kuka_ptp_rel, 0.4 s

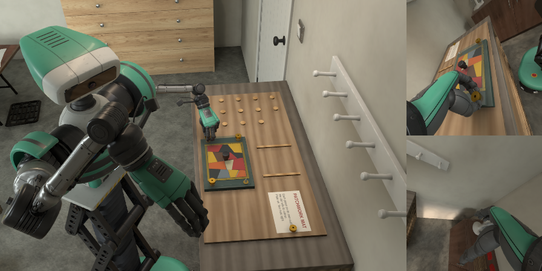R joints 120 43 -66 65 -103 106 -161, 507 -306 691, 0 0 -100, 100 0 0, 96, tips 15 -12 123, 21 106 124, 4 106 125, -13 107 122, -28 104 102. L joints -50 30 51 92 94 -74 -89, 135 540 62, 3 -2 -100, -80 60 -3, 19, tips 15 -30 124, 24 -63 125, 6 -65 125, -10 -41 57, -22 -40 52. Torso joints 441. Base. Camera 797 -716 1319, -36 66 -66, 89 45 -4

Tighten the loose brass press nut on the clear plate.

R: PTP_REL {A1 -0.23, A2 0.27, A3 0.02, A4 0.28, A5 0.05, A6 -0.14, A7 0.03}
L: PTP_REL {A1 6.79, A2 19.39, A3 -15.91, A4 -12.35, A5 0.45, A6 -18.91, A7 -36.02}
L: GRIP(4.2)
L: SET_thumb({thumb_x -0.9, thumb_y -0.5, thumb_z -0.4})
L: SET_ring({ring_x -0.7, ring_y -1.5, ring_z -0.7})
L: SET_little({little_x -0.4, little_y -1.0, little_z -0.8})
SET_torso({t1 1.4})
